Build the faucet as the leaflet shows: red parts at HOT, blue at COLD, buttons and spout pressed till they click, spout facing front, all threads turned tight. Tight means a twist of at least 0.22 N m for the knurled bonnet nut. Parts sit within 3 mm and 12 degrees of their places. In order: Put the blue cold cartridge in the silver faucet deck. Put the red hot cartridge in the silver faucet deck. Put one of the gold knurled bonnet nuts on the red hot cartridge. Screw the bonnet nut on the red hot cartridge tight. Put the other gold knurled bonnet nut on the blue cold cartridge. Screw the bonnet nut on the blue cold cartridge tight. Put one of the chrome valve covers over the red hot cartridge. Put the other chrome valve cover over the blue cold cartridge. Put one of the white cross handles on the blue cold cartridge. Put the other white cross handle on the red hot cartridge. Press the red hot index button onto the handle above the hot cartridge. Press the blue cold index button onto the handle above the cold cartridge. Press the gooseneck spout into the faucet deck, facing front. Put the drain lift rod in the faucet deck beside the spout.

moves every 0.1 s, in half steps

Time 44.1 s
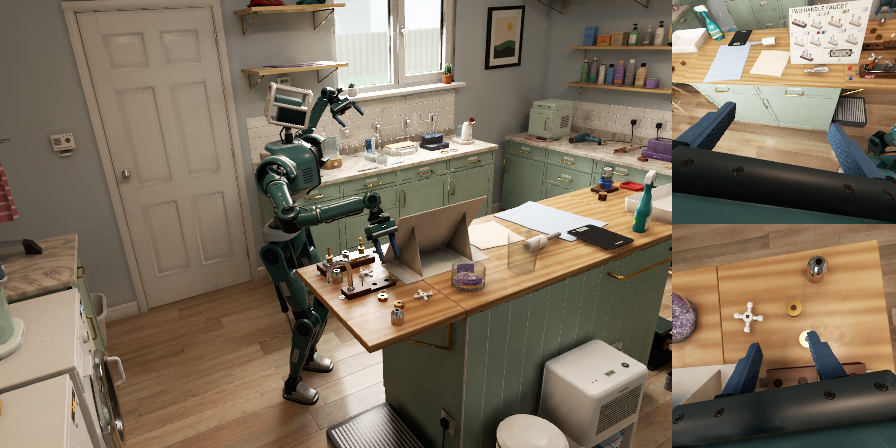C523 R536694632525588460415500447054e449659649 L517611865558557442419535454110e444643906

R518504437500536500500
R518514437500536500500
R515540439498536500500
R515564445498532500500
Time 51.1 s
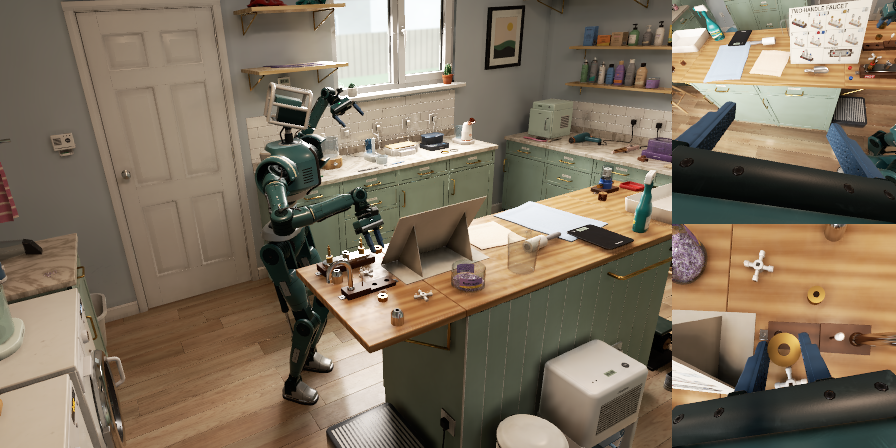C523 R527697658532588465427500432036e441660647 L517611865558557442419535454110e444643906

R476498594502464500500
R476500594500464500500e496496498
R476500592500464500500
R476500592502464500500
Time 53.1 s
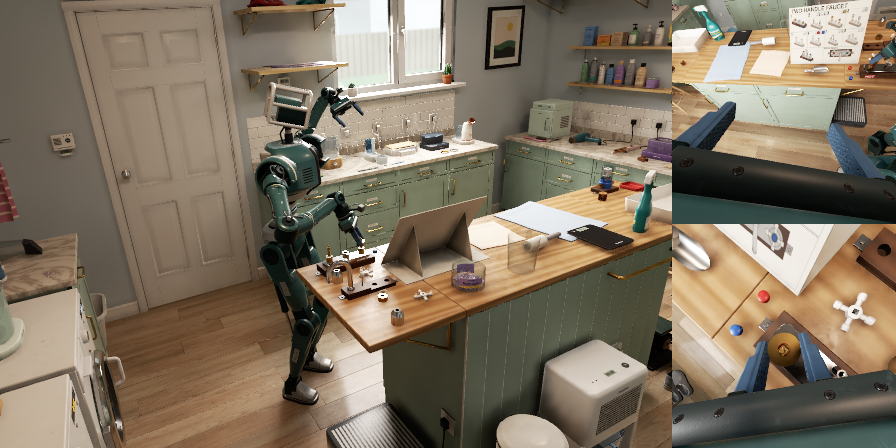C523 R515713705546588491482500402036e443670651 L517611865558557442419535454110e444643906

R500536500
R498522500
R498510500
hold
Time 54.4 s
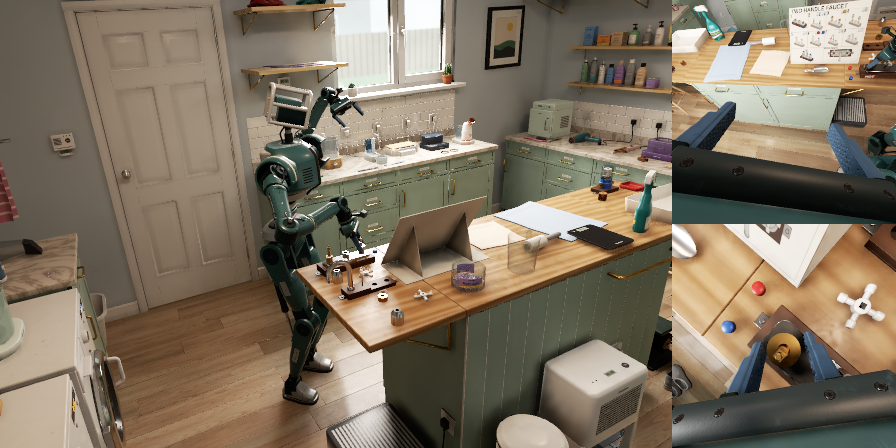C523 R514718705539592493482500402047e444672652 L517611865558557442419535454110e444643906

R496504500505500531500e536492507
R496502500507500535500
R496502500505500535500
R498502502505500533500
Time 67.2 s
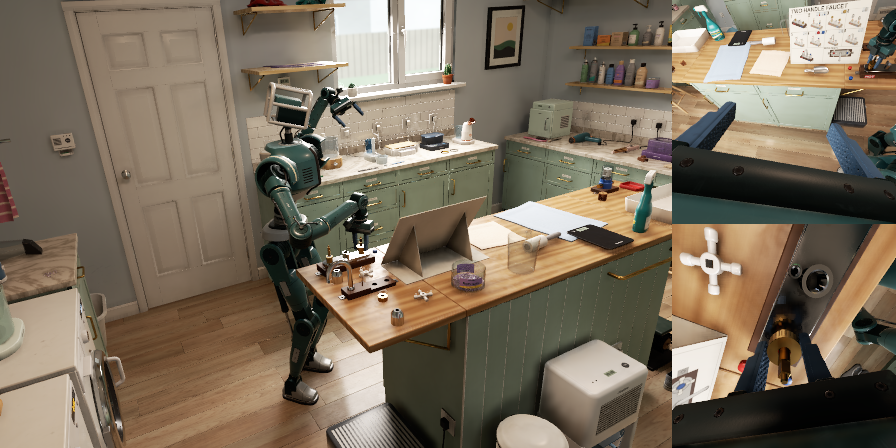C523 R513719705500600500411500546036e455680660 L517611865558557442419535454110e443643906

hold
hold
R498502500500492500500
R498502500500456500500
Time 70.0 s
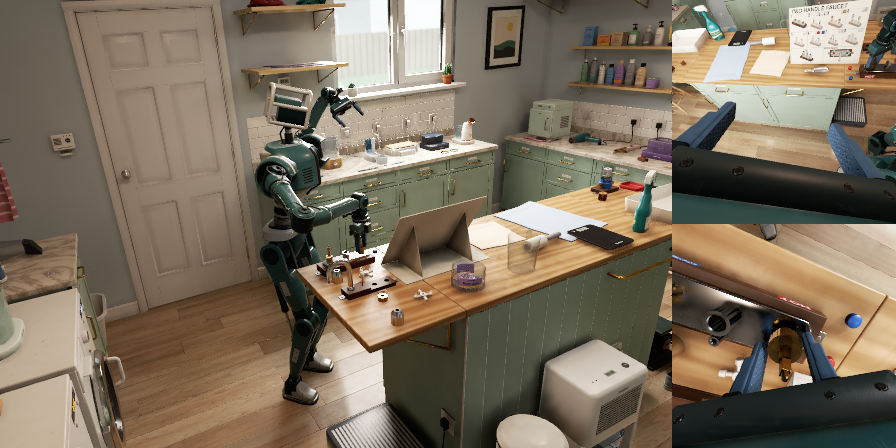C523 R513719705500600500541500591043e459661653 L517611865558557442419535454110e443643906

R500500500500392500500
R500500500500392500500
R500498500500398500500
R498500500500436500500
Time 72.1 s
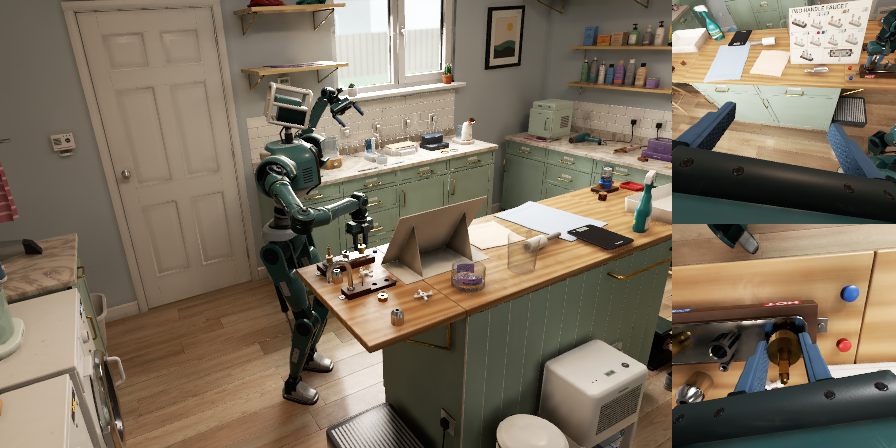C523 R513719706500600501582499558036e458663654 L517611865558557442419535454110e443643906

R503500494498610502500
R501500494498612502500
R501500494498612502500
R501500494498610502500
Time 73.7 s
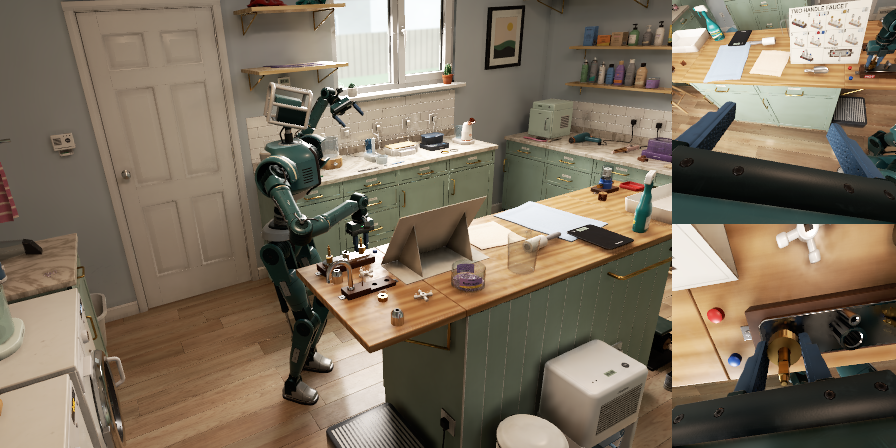C523 R513719705500600500409500459036e455676658 L517611865558557442419535454110e444643906

R500500500498608502500
R502500500498610502500
R502500500500602500500
R502500500500564500500
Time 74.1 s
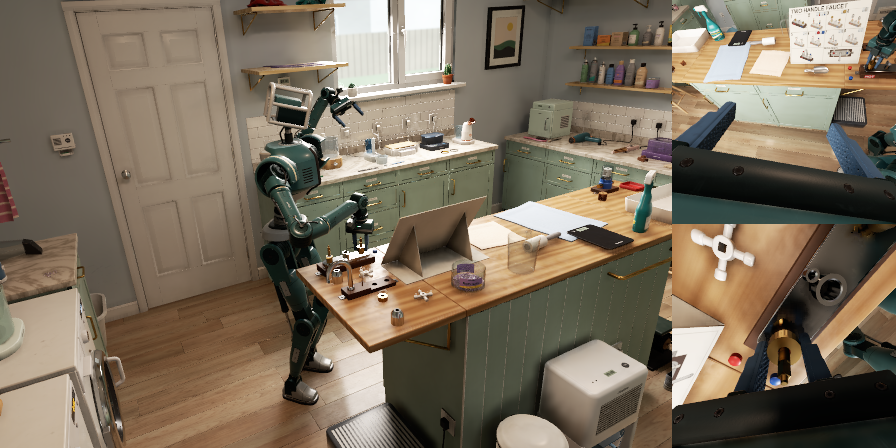C523 R513720705500600500404500528036e455679660 L516611865558557442419535454110e443643906

R502500500500524500500
hold
hold
R502500500500498500510
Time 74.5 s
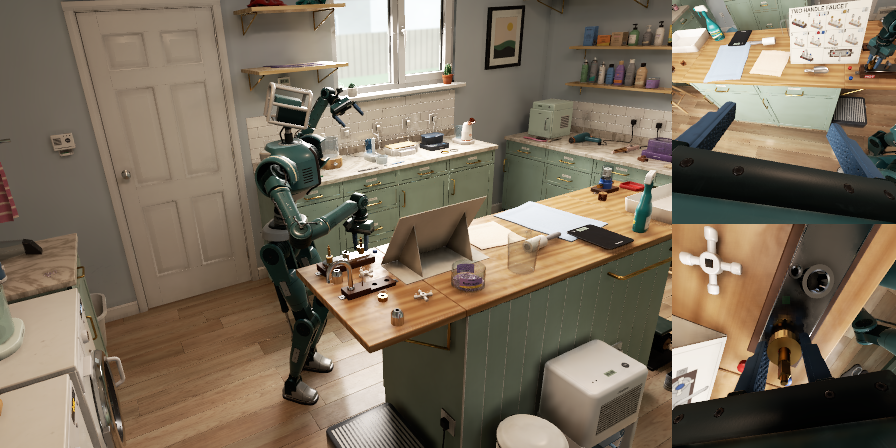C523 R513720705500600500411500546036e455680660 L516611865558557442419535454110e443643906

R502500500500498500507
hold
hold
R500500502500492500500
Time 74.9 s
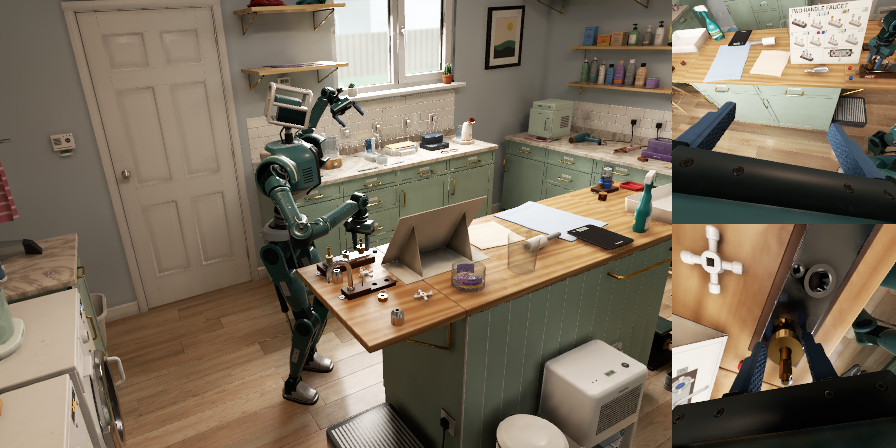C523 R513720705500600500411500545043e455680660 L517611865558557442419535454110e443643906

R500500500500456500500
R500500500500414500500
R500500500500396500500
R500498500502392500500
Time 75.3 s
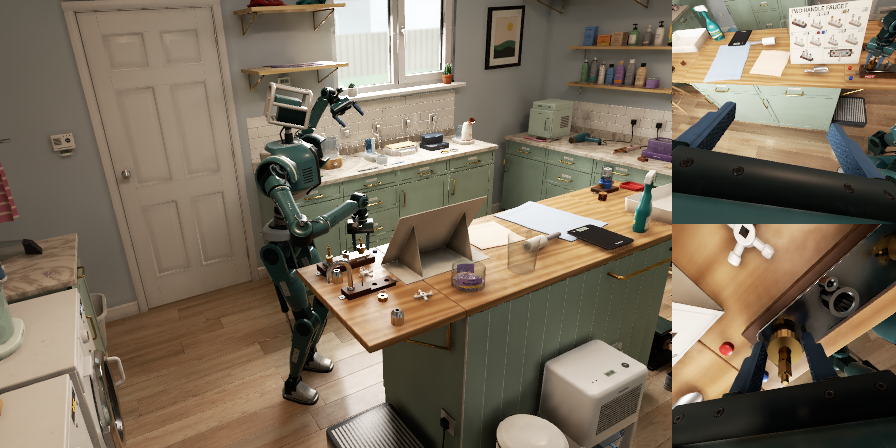C523 R513720705500600500400500504043e455677659 L517611865558557442419535454110e443643906

R500500498502392502500
R500500500500392500500
R500500500500392500500
R498500500500392500500
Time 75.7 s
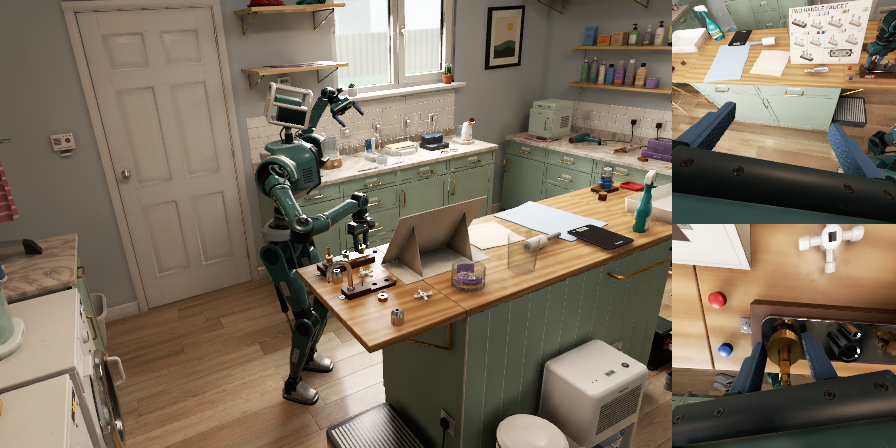C523 R513719706500600500428500431043e456673657 L517611865558557442419535454110e443643906

R500500498502392500500
R500500498502392500500
R500500500500392500500
R500500502500392500500
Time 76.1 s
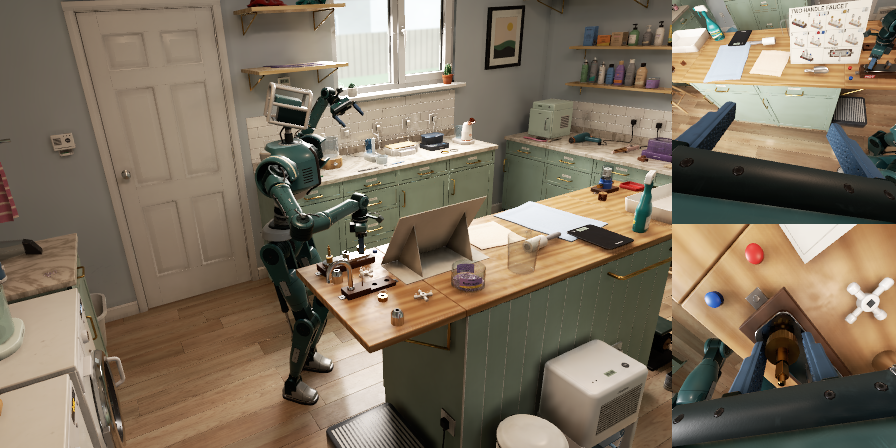C523 R513719705500600500499500400043e457670656 L517611865558557442419535454110e443643906

R500500500502392500500
R500500498502392500500
R500500500502392500500
R500500500500392500500
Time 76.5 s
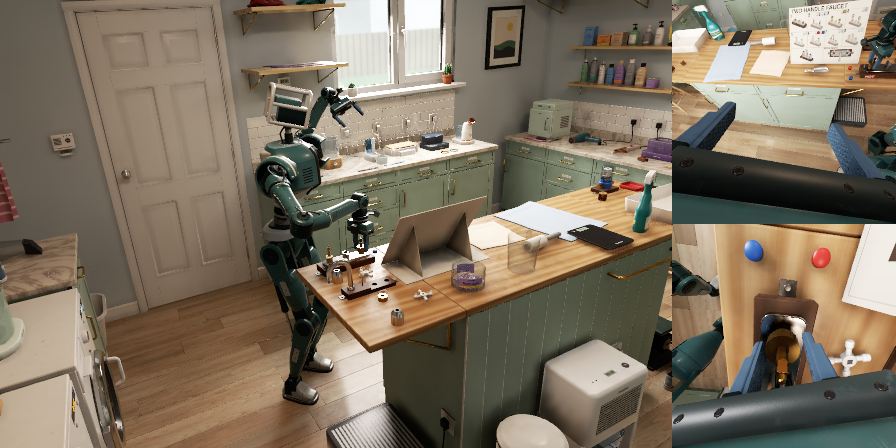C523 R513719705500600500578500438043e458667655 L517611865558557442419535454110e443643906

R500500500500392500500
R500500500502390500500
R500500500502390500500
R500500498500392500500
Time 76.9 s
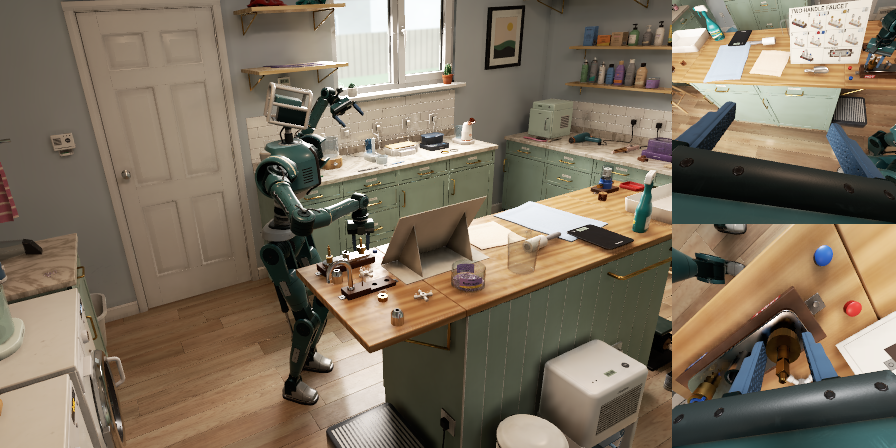C523 R513719705500600500600500504043e458664654 L517611865558557442419535454110e443643906

R500500500500392500500
R500500500502392500500
R498500500502392500500
R500498500500392500500e504482496
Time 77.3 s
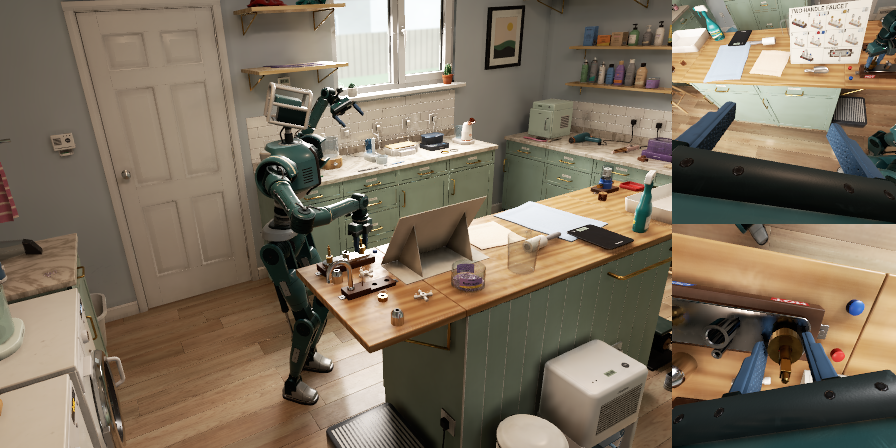C523 R513719705500600500558500581043e458662653 L517611865558557442419535454110e443643906

R500500500500392500500
R500500500502392500500
R500500500502392500500
R500500500500398500500
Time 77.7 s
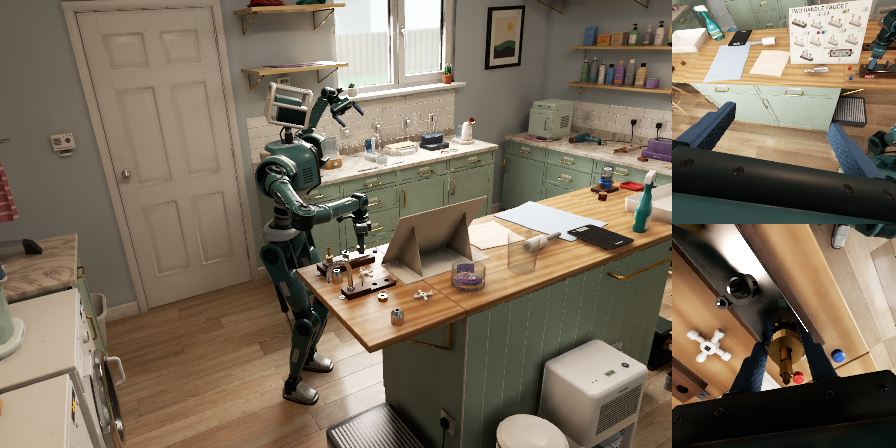C523 R513719705500600500482500598043e459659653 L517611865558557442419535454110e443643906

R500500500500436500500
hold
hold
R500500498500500500460
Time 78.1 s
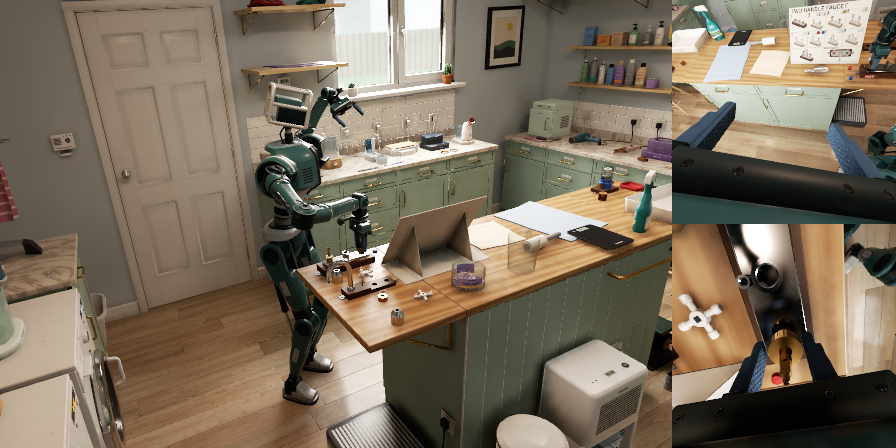C523 R513719706500600500455500589043e459658653 L517611865558557442419535454110e443643906

R500500500500500500460
R500500498498500500462
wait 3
R502500496
hold
hold
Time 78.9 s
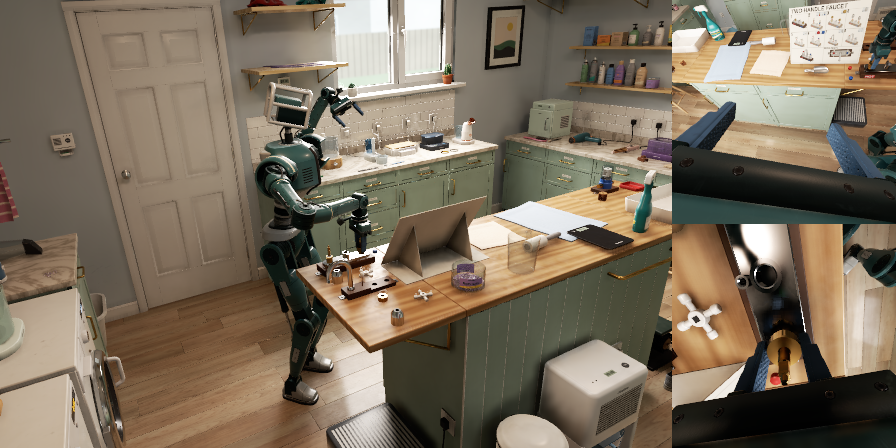C523 R513719706500600500454499589036e460658653 L516611865558557442419535454110e443643906

R502500496498544500500
R502500496498588500500
R502500496498604500500
R502500496498604500500
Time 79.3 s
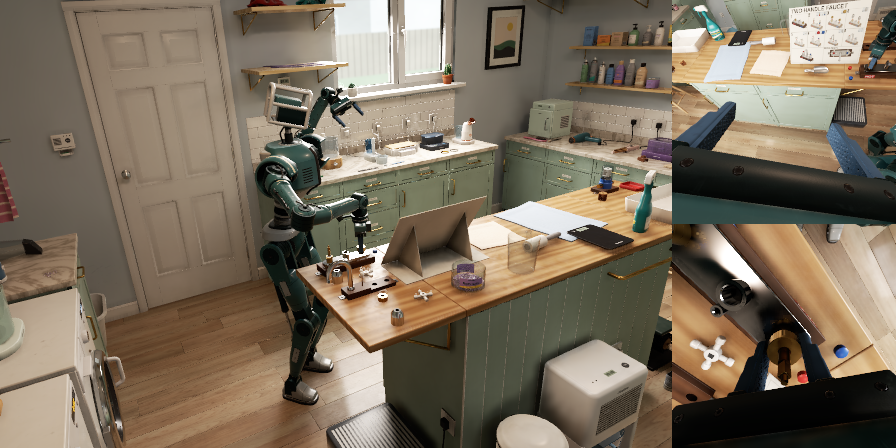C523 R513719706500600501512499599036e459660653 L517611865558557442419535454110e443643906

R502500496498606500500
R502500496498606500500
R502500496496606502500
R503500494496606502500e502506502
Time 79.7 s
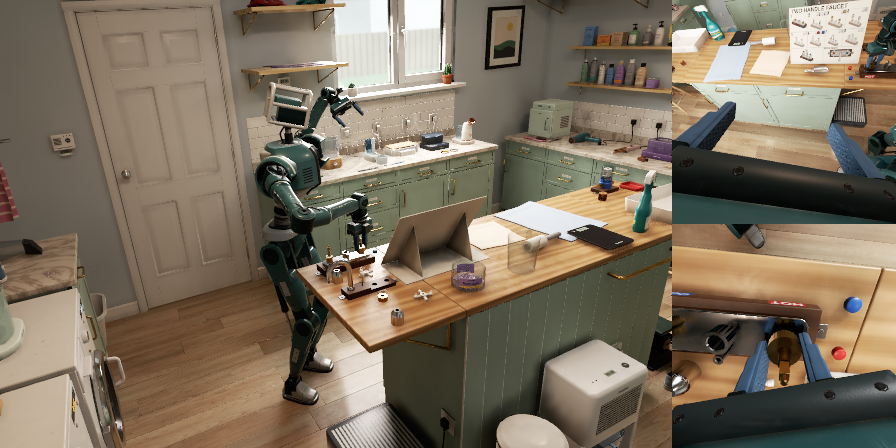C523 R513720706500600501578499563036e458662654 L517611865558557442419535454110e443643906

R503500494498608500500
R501500494498606500500
R501500494498606502500
R501500494498606502500
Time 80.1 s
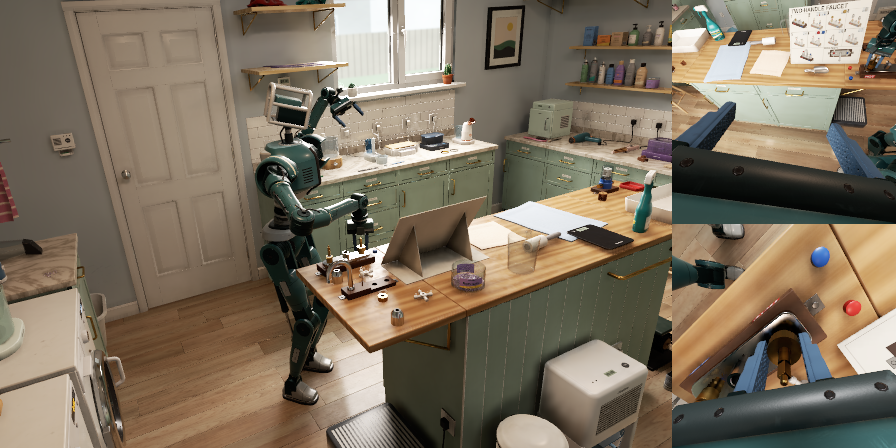C523 R513720706501600501600500490036e458664654 L517611865558557442419535454110e444643906

R501500494498606502500
R500500496498606502500
R500500496498606502500
R500500496498606502500
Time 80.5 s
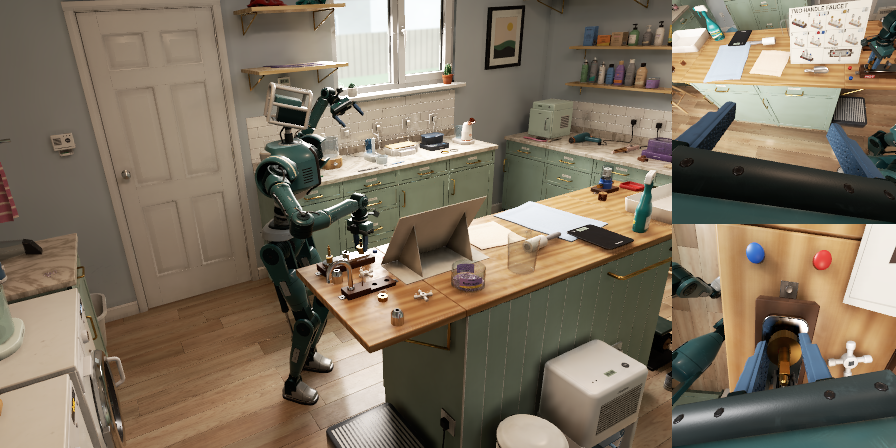C523 R513720706501600501572500430036e457667655 L517611865558557442419535454110e444643906

R500500496498606502500
R498500496500606502500e500508504
R498500496500606502500
R500500498500606502500
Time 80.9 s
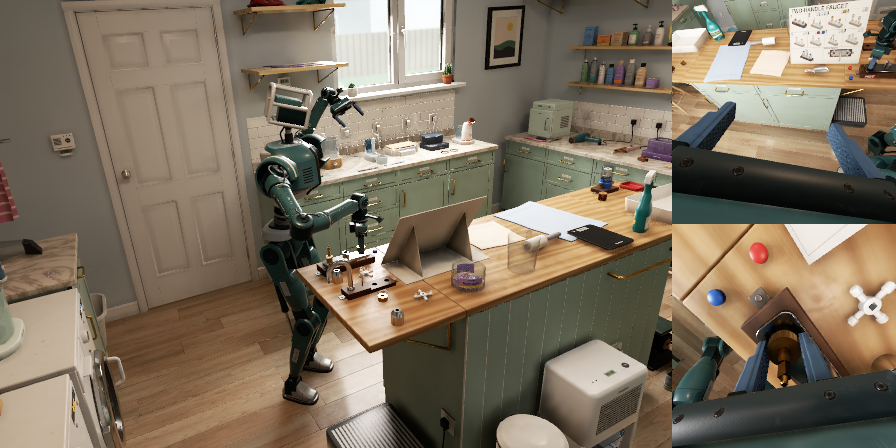C523 R513720706500600500493500400036e457670656 L517611865558557442419535454110e444643906

R500500498500606502500
R500500498500606500500
R500500498498606500500
R500500498498600500500
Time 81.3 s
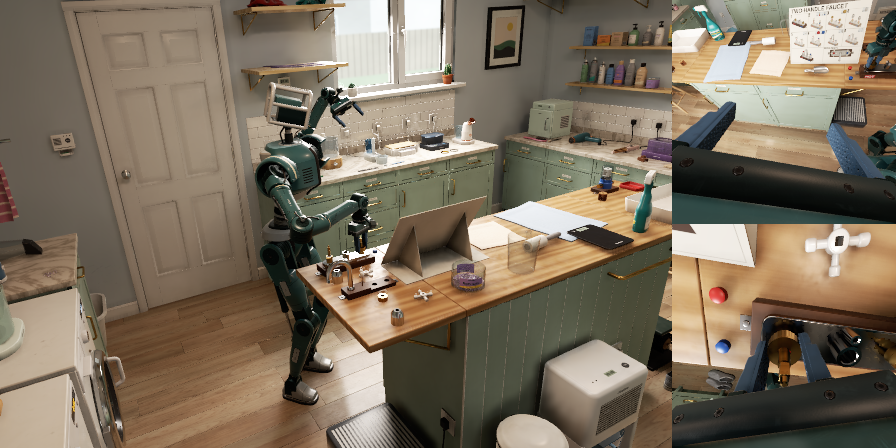C523 R513720705500600500426500433037e456673657 L517611865558557442419535454110e444643906

R500500500500566500500
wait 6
R500500502500502500500
hold
hold
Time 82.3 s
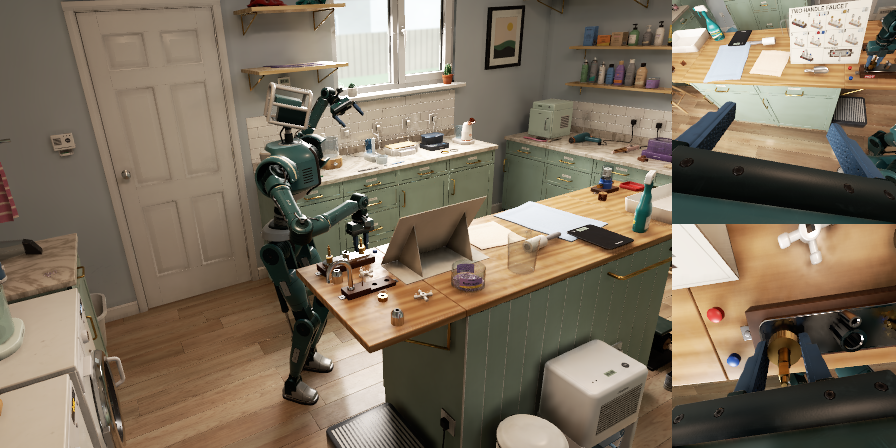C523 R513720705500600500414500448036e456675657 L517611865558557442419535454110e444643906

R500500502500518500500
R500500502500530500500
R502500500500522500500
R502500500
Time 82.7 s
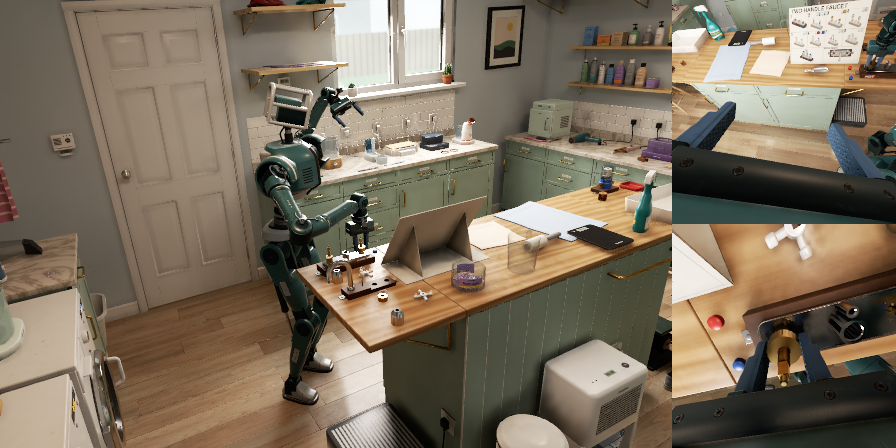C523 R513720706500600500409500460036e456675658 L517611865558557442419535454110e444643906

R502500500500502500500
hold
R502500500500504500500
R502500500500516500500
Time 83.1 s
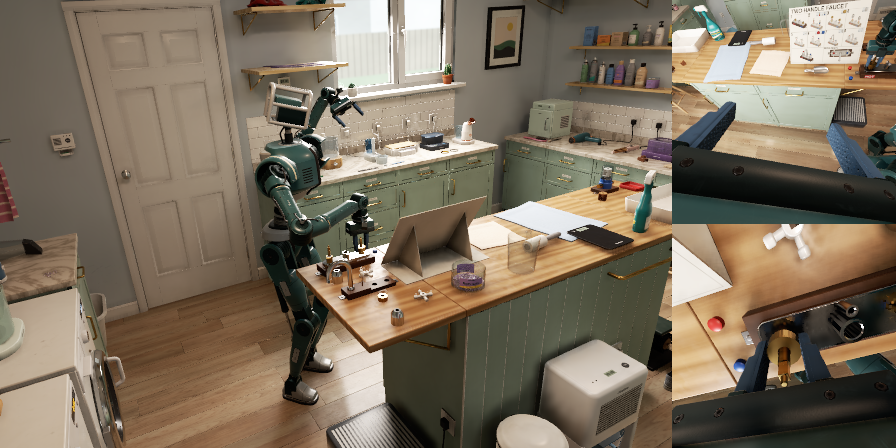C523 R513720706500600500408500461036e456675658 L517611865558557442419535454110e444643906

R502500500500526500500
R502500502500522500500
hold
hold
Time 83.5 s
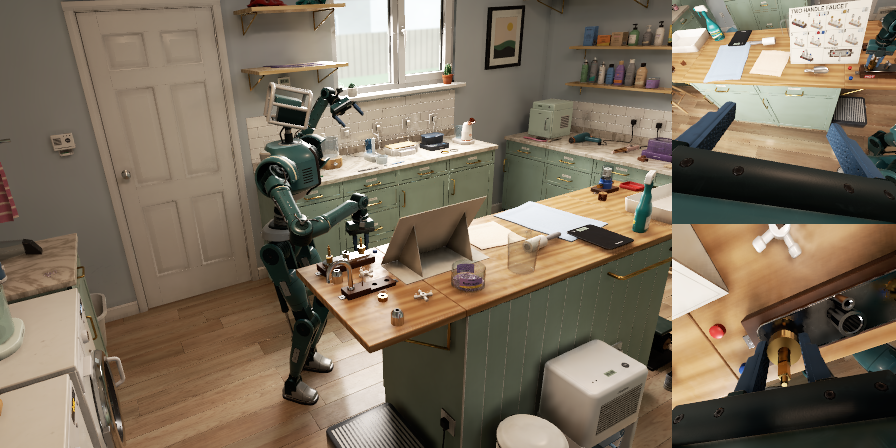C523 R513720705500600500404500472036e456676658 L516611865558557442419535454110e444643906

R502500502500506500516
hold
hold
hold
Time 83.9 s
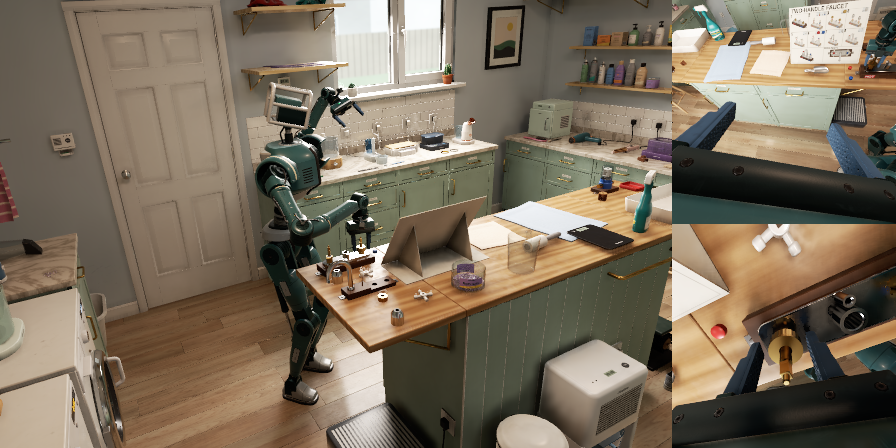C523 R513720706500600500403500474052e456676658 L517611865558557442419535454110e444643906

hold
hold
R500478500500492500500
R500454498500484500500e511474491
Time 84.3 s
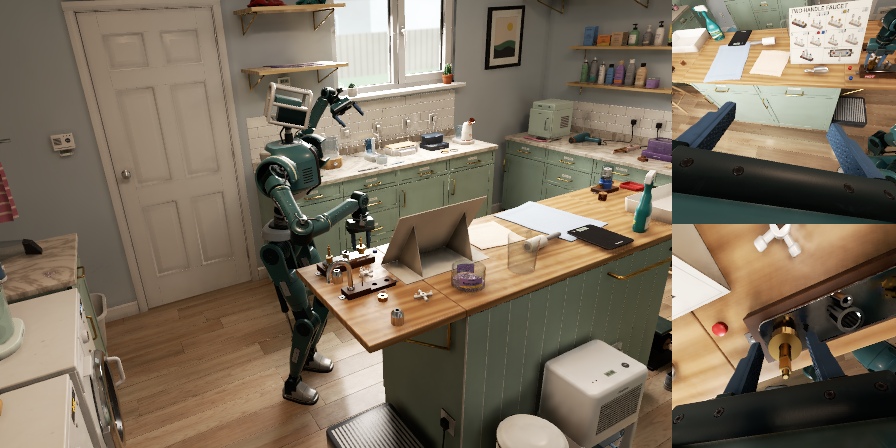C523 R513717706500600500404500471052e456676658 L517611865558557442419535454110e444643906

R500432496500476500500e518450483
R501426490500472500503e514438479
R508444455500472500500e492446475
R515474417500474502500e466462471
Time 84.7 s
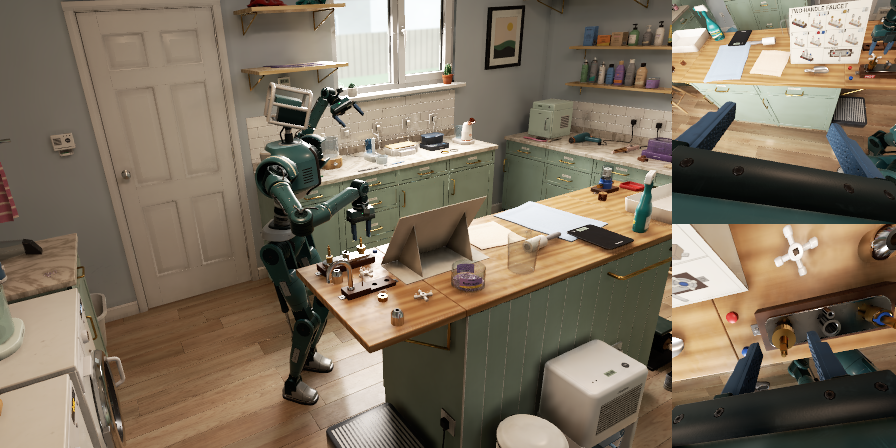C523 R514704702500600500411500454055e458664654 L517611865558557442419535454110e444643906

R521492395500476500500
R524498390500476500500
R522500389500476500500
R522500389500476500500
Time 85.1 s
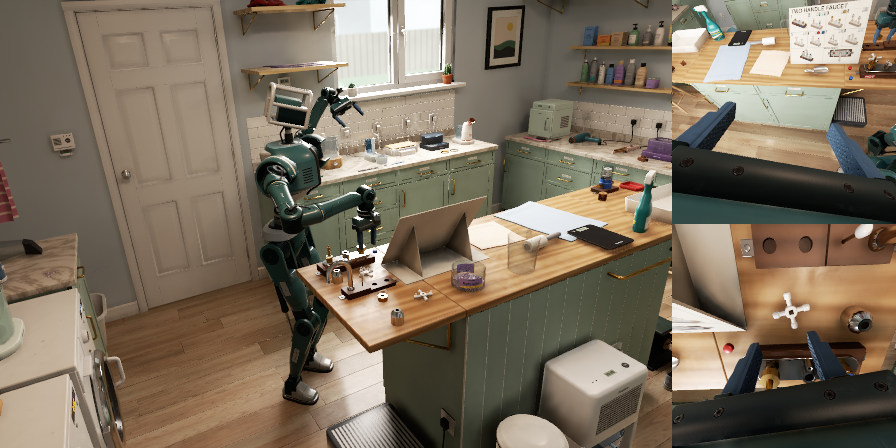C523 R519703676500600500422500437055e450660649 L517611865558557442419535454110e444643906

R522500389500476500500
R522500389498476500500
R522506391498476498500
R522514391498476498500
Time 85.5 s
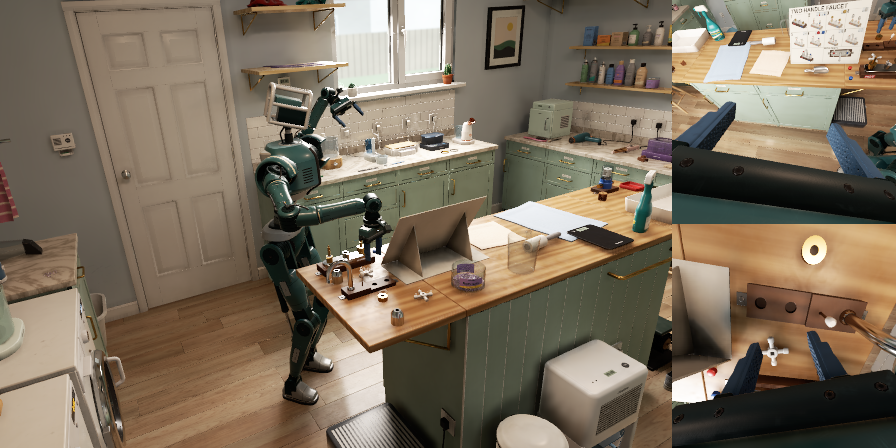C523 R523704652500600501434500425055e448657648 L517611865558557442419535454110e444643906

R522528393498476500500
R521542401498478500500
R518552413498480500500
R515556427498482500500
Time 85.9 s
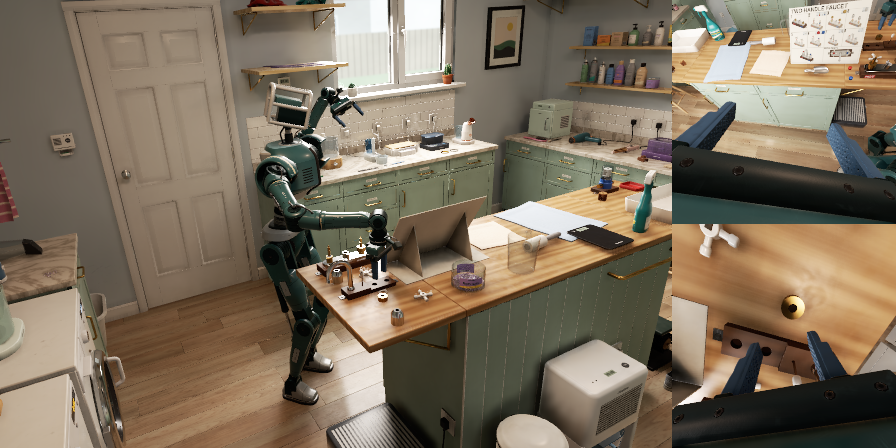C523 R527713632499600501447500415055e453658650 L517611865558557442419535454110e444643906

R511546447498488500500
R507534464498492498500
R505518484
R502506496
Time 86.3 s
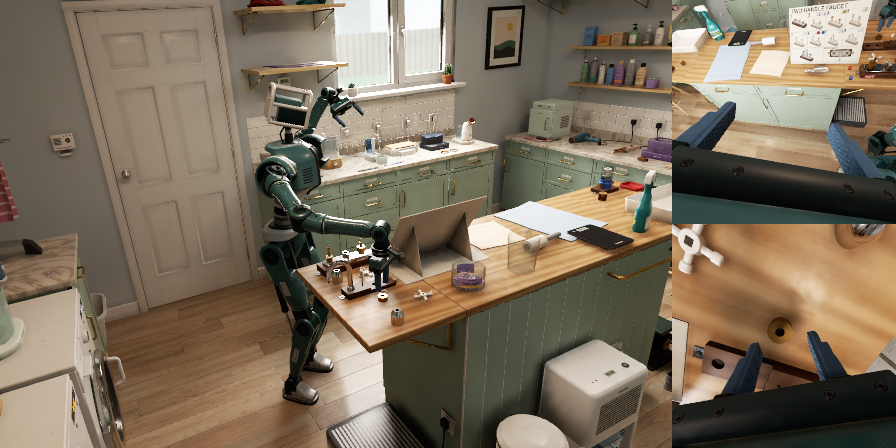C523 R528719625500600501451501413055e458660652 L517611865558557442419535454110e444643906

hold
R500500500
R500504502
R501518508
R501534512
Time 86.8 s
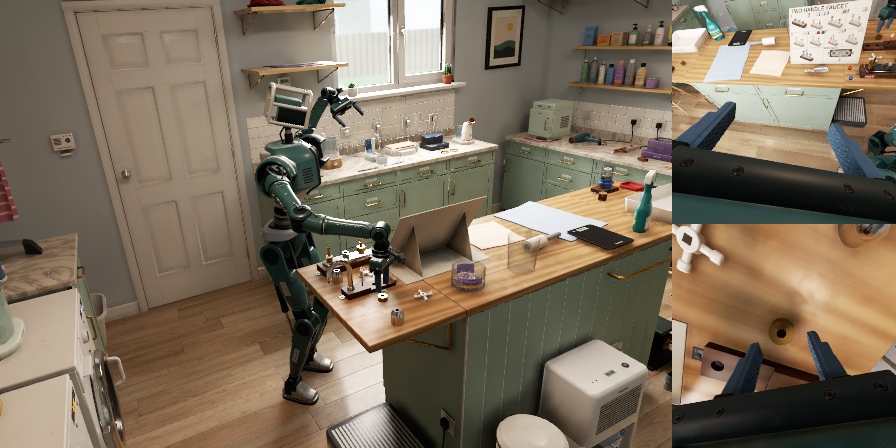C523 R528721626500600500451500413055e458660653 L517611865558557442419535454110e444643906

R501548508
R500554502
R500548502
R500532500
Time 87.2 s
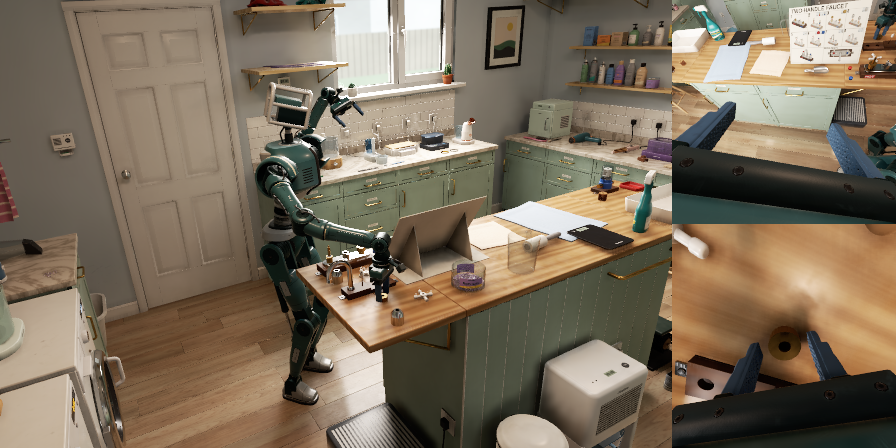C523 R528732627500600500451500413055e459665655 L517611865558557442419535454110e444643906

R500516500
hold
R500500500
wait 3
R500500500500500500460
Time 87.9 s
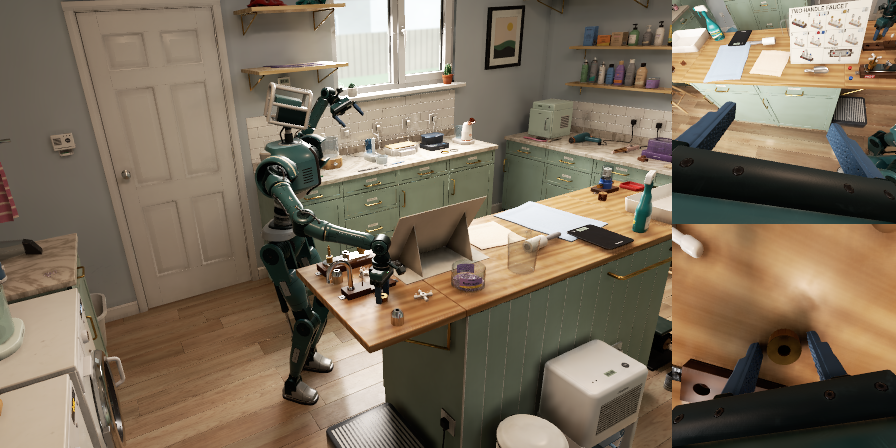C523 R528733627500600500451500413055e459665655 L517611865558557442419535454110e444643906

R500500500500500500460
R500500500500500500460
R500500500500500500460
R500500500500500500490
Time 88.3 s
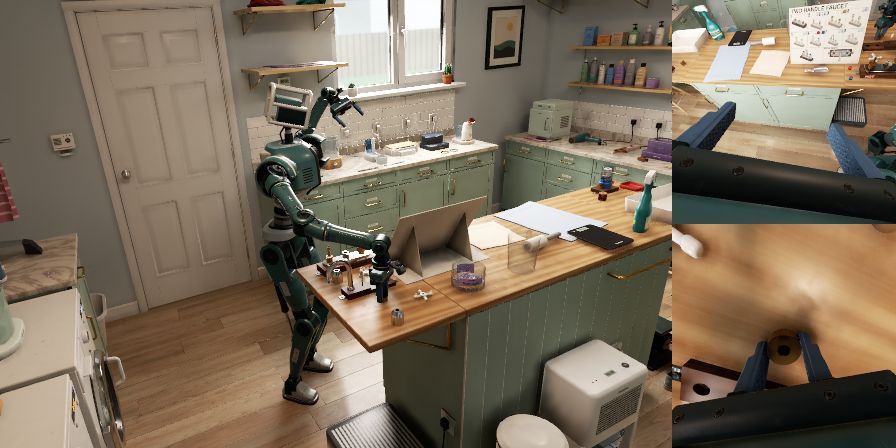C523 R528733627500600500451500413037e459665655 L517611865558557442419535454110e444643906

R500500500500500500490
R500500500500500500490
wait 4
R495480506500496500500
R491460513500490500500
R482438524500482500500
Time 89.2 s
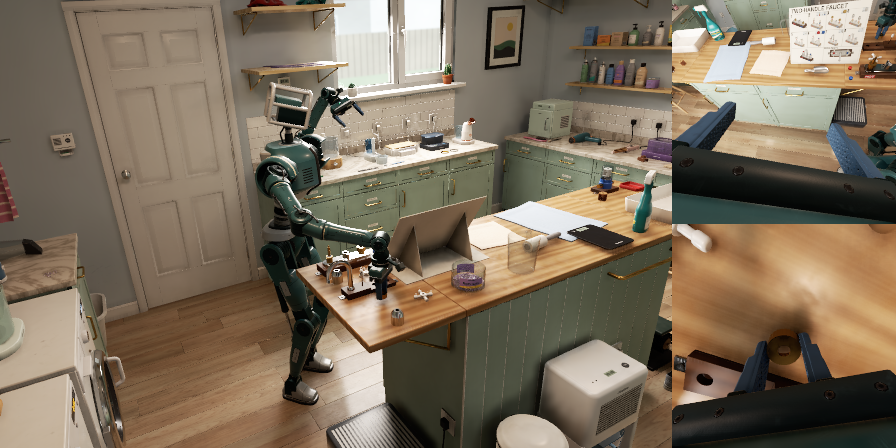C523 R527731628500600500453500412036e456664653 L517611865558557442419535454110e444643906

R473424536502474502500
R466414541502470502500
R464414543502468500500
R464418545502466500500
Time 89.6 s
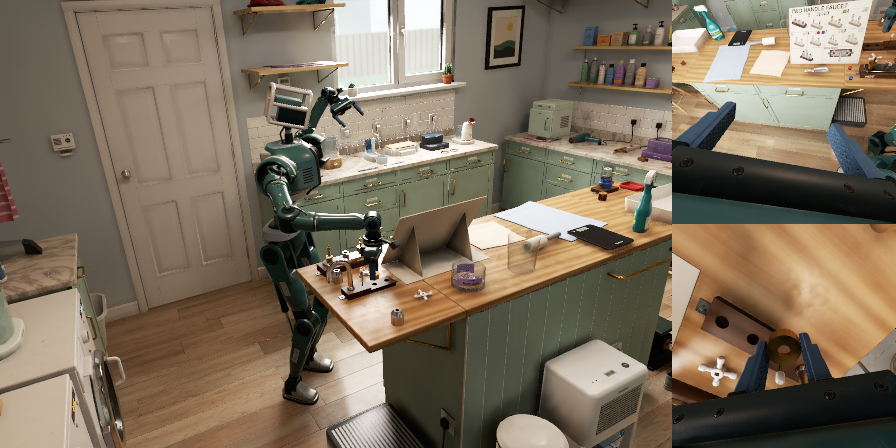C523 R521712636501600499474500403036e446658648 L517611865558557442419535454110e444643906

R464428549502464502500
R464444549502462502500
R462460549502462500500
R462478549502464500500
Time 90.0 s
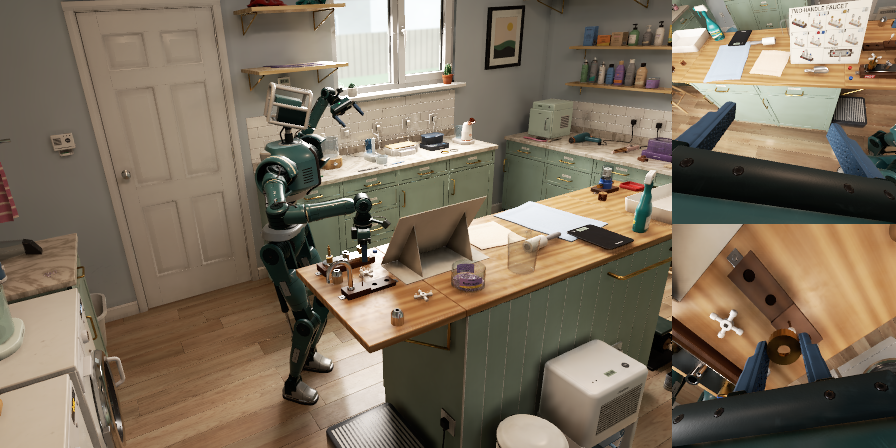C523 R513699647501600499501499400036e438653645 L517611865558557442419535454110e444643906

R462490549502464502500
R462496549502462502500
R462498547502462500500
R462500547502464500500
